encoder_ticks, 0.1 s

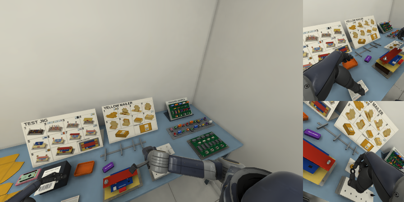R joints 56 47 -104 120 12 -84 63, 415 -116 113, 1 0 -100, 100 1 1, 7, tips 18 31 107, 18 61 108, 6 45 65, -10 41 58, -21 41 52. L joints 100 38 -76 95 89 -77 -27, 412 303 147, 0 -56 -83, -94 29 -19, 96, tips 15 12 123, 21 -106 124, 4 -106 125, -13 -107 122, -28 -104 102. Torso joints 650. Base. Camera 117 -31 714, 80 -30 -53, -35 -94 0
2681,2580,865,3412,2187,1093,2770,7,18,31,107,18,61,108,6,45,65,-10,41,58,-21,41,52,3185,2483,1178,3124,3066,1172,1741,96,15,12,123,21,-106,124,4,-106,125,-13,-107,122,-28,-104,102,650,0,0,2048

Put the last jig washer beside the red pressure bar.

2521,2543,930,3374,2155,1020,2821,0,18,35,105,19,58,106,6,45,65,-10,41,58,-21,40,53,3186,2483,1178,3125,3066,1172,1741,96,15,12,123,21,-106,124,4,-106,125,-13,-107,122,-28,-104,102,650,0,0,2048
